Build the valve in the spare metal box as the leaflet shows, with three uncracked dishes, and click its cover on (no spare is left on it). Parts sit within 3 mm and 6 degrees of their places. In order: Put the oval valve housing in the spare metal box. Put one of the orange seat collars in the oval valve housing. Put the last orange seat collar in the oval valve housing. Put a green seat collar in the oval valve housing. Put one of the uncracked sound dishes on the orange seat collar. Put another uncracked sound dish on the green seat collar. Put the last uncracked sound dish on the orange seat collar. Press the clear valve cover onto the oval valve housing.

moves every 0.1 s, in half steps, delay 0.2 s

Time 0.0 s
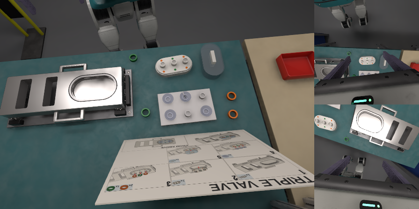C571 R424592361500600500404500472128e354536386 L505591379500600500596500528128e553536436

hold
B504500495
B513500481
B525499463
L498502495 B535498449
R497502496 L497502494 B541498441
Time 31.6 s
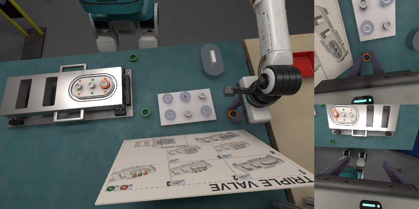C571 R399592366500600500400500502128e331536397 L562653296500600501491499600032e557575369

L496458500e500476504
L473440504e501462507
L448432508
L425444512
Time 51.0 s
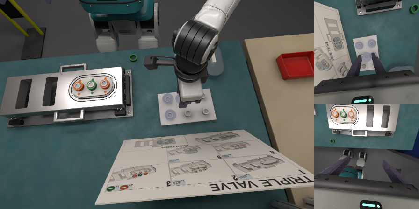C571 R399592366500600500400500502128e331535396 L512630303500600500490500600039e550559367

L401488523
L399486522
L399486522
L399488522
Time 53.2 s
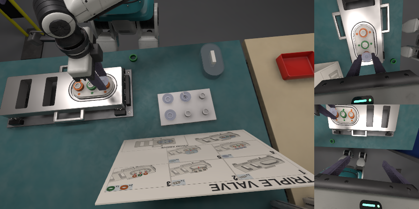C571 R399592366500600500400500502128e331536397 L450628317500600500490500600039e514553355

hold
hold
hold
hold
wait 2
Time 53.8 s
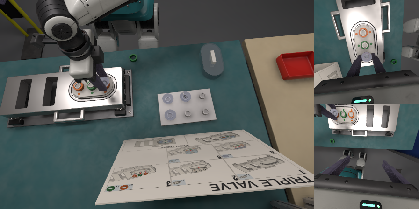C571 R399592366500600500400500502128e331536397 L450630317500600500490500600039e514554355

hold
hold
hold
L500482500
L505468498
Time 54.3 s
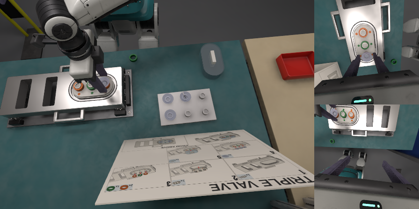C571 R399592366500600500400500502128e331536397 L450630317500600500490500600050e514554355

L535470494
L567482491
L589498487e567494519
L598510487
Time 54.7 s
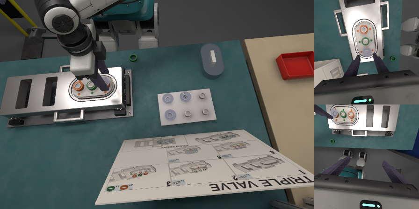C571 R399592366500600500400500502128e331536397 L455625316500600500490500600050e517552356

L599516486
L599520486
L601522487
L598522487
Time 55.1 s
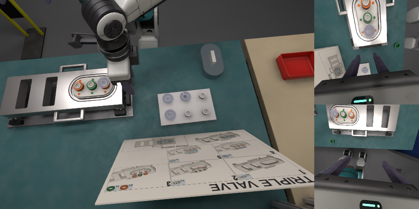C571 R399592366500600500400500502128e331536397 L476627313500600500490500600050e533553360

L594530487500502500500
L585538487e543518521
L559540491
L532536495
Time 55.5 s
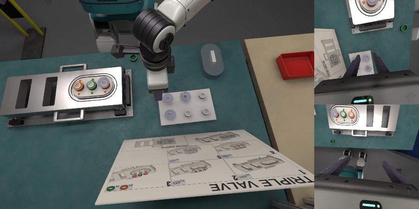C571 R399592366500600500400500502128e331536397 L498633310499600500491500600050e547558365

L514528499
L504518500
hold
hold
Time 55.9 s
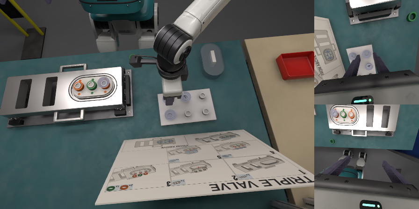C571 R399592366500600500400500502128e331535397 L504640309499600500491500600050e551561367

hold
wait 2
L498516499
L498532499
L500536500
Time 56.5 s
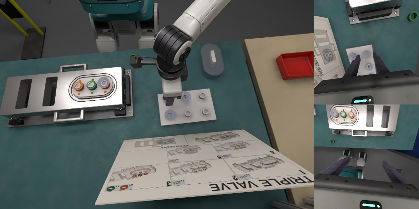C571 R399592366500600500400500502128e331535397 L504640309500600500491500600050e551561367

L500528500
L499514502
hold
L500500500
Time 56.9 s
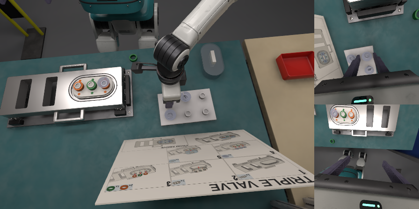C571 R399592366500600500400500502128e331535397 L504647309500600500491500600050e551564366

L501500498500500500486
hold
hold
hold
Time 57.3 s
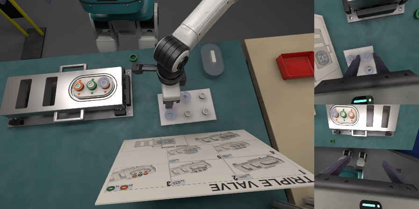C571 R399592366500600500400500502128e331535397 L504648309500600500491500600050e551564366

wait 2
L500496500
L500482500
L496462500
L483440502
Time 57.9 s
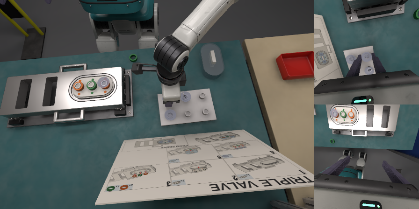C571 R399592366500600500400500502128e331535397 L504647309500600500491500600040e551564366

L466426504
L437430507
L416442509e447462480
L402460508
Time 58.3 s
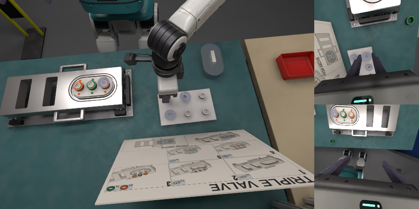C571 R399592366500600500400500502128e331535397 L500635310499600500491500600040e549559366

L397472510
L396480511
L394482511
L391482511
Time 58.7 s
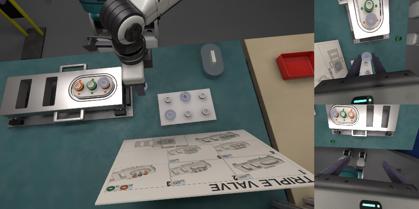C571 R399592366500600500400500502128e331535397 L479625312500600500491500600040e536553361

L392484510
L396492511e413490489
L403502511
L428516506
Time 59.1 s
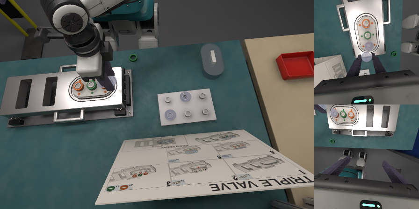C571 R399592366500600500400500502128e331535396 L456621314500600500491500600040e518551356

L455528503
L479526500
L495516502
L500508500
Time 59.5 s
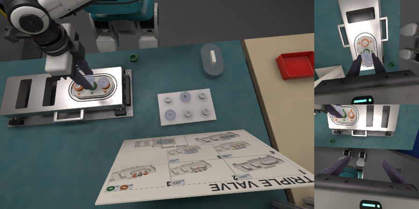C571 R399592366500600500400500502128e331535397 L439625316500600500491500600040e503552355

hold
hold
hold
hold
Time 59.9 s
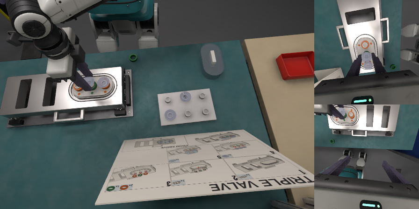C571 R399592366500600500400500502128e331535397 L439627316500600500491500600040e503553354

L502504501
L501508498
L501512498
L500512500
L500510500
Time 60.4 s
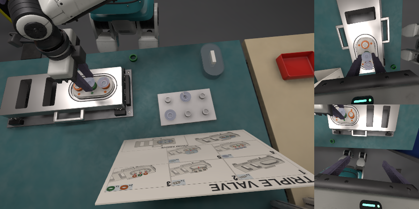C571 R399592366500600500400500502128e331536397 L439628316500600500491500600040e503554354

L500508500500500500510
hold
hold
hold
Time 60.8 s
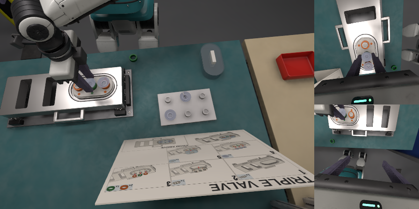C571 R399592366500600500400500502128e331535397 L439629316500600500491500600040e503554354

hold
hold
hold
hold
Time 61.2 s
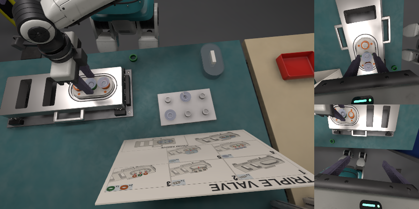C571 R399592366500600500400500502128e331536397 L439630316500600500491500600050e503555354

hold
L503480499
L508462498
L534454489
L563460480
L586484472
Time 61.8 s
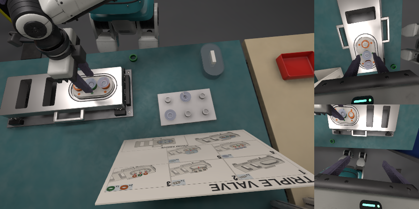C571 R399592366500600500400500502128e331535397 L439626316500600500491500600050e504553354

L597508469
L601522469
L599528470
L599530470e554514509
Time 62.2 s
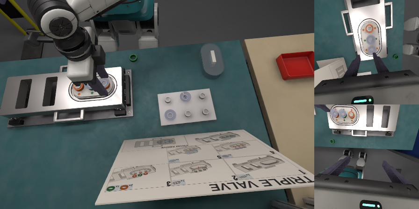C571 R399592366500600500400500502128e331536397 L457622310499600500492500600050e517552356

L600530468
L598528467
L597530469
L597530469
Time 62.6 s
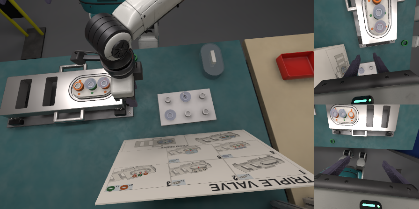C571 R399592366500600500400500502128e331536397 L479628303499600500492500600050e530556358

L591532470
L570532477
L544532485
L522524494
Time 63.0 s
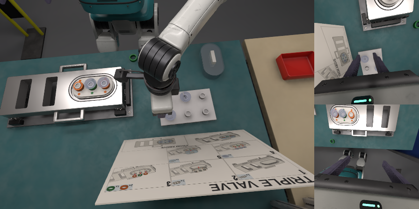C571 R399592366500600500400500502128e331536397 L500635296499600500492500600050e539562360

L506514497
L500506500
hold
L500500500
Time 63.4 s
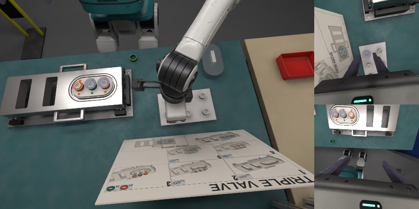C571 R399592366500600500400500502128e331536397 L506640294499600500492500600050e541565360

hold
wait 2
L498516499
L498532499
L500534500
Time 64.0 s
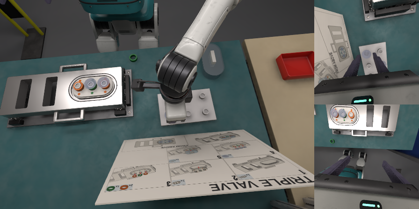C571 R399592366500600500400500502128e331536397 L506641294500600500491500600050e541565360

L500526500
L500514500e496498498
L500506500e496494498
Le500498500
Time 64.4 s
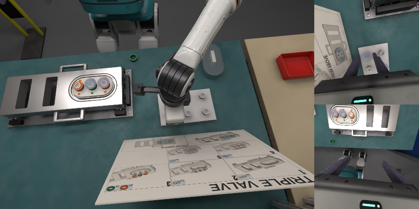C571 R399592366500600500400500502128e331536397 L506647294500600500491500600050e541568359

L500500500500500500486
hold
hold
hold
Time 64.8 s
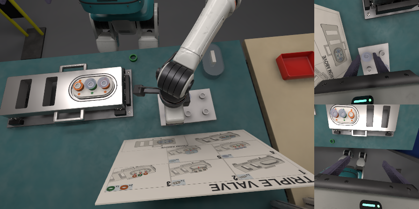C571 R399592366500600500400500502128e331536397 L506648294500600500491500600050e541567359

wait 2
L500498500
L500484500
L497466501
L487446502
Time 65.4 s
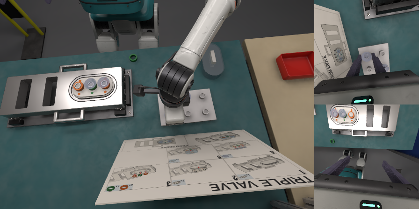C571 R399592366500600500400500502128e331536397 L506648294500600500492500600040e541567359

L473432508
L449432513
L428444520
L414460524
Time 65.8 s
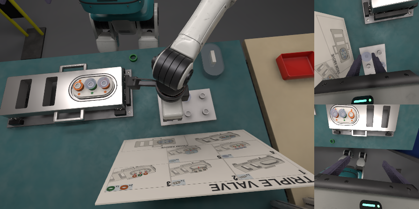C571 R399592366500600500400500502128e331536397 L503636294500600500491500600040e540562360

L407472524
L404482525
L404484525e447480489
L404486525
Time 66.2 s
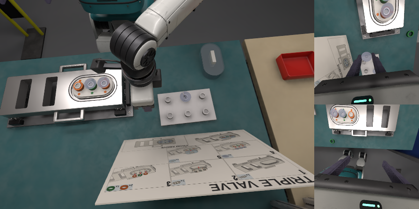C571 R399592366500600500400500502128e331536397 L485627299500600500491500600040e532557358

L404486525
L404486525
L404486525
L402488526
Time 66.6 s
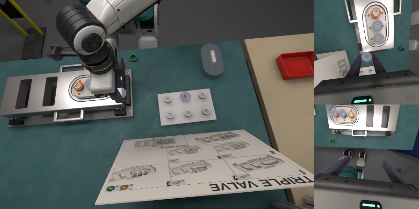C571 R399592366500600500400500502128e331535397 L464623305500600500491500600040e519554356

L402490524
L407498524
L414508524
L436520517
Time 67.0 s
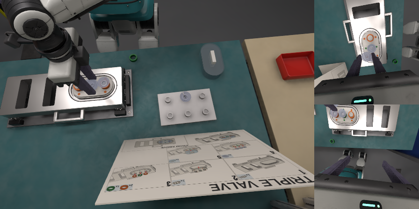C571 R399592366500600500400500502128e331535397 L442621311500600500491500600040e503553355

L463528509
L485526503
L497516501
L500508500
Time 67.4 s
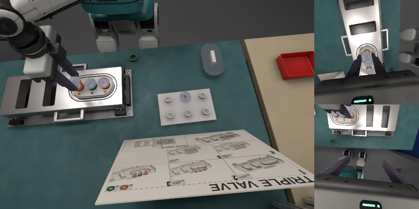C571 R399592366500600500400500502128e331536397 L428624315500600500491500600040e491556355

hold
hold
hold
hold
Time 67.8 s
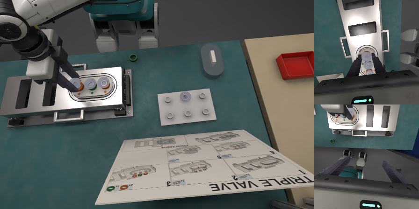C571 R399592366500600500400500502128e331536397 L427627315500600500491500600040e491557355

L502504501
L503508499
L503512499
L500514500
L500510500
L500508500500500500510
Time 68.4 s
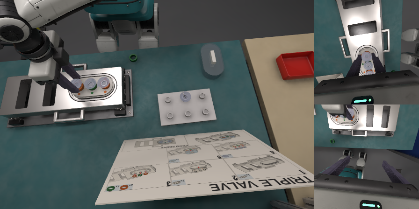C571 R399592366500600500400500502128e331536397 L428628315500600500492500600040e492557354

hold
hold
hold
hold
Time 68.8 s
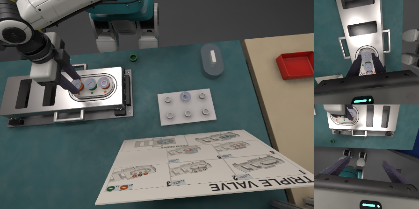C571 R399592366500600500400500502128e331536397 L427630315499600500491500600040e492558354

hold
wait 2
L504482502e500484504
L511464504500498500484
L540462510498494499500
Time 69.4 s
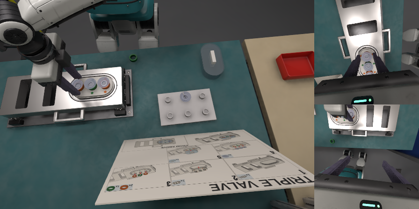C571 R399592366500600500400500502128e331536397 L428630315500600500491500600050e492558354

L568470521500488500500
L585482524502478501500
L589496526502470501500
L589504526501464498500
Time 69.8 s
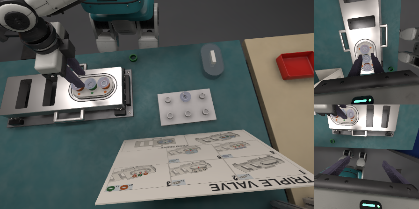C571 R399592366500600500400500502128e331536397 L436623318500600499487501599034e501551355

L586506526501462498500
L586506526503464499500e578482529
L586508526503464499500
L586508526501464498500
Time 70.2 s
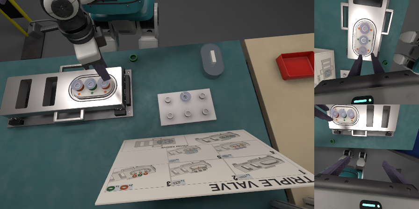C571 R399592366500600500400500502128e331536397 L455623323500600499462501592034e522547359

L585508524501464498500
L584506525503464499500
L586508526503464499500
L587508525501464498500
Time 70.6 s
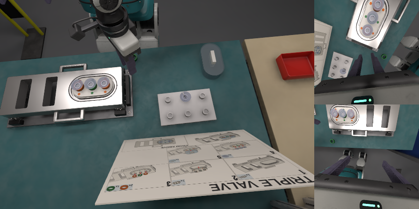C571 R399592366500600500400500502128e331536397 L474624329500600499438500578034e539545367

L584508525501464498500e564504553
L584506525500464500500
L584506525501464498500
L584508525501464498500
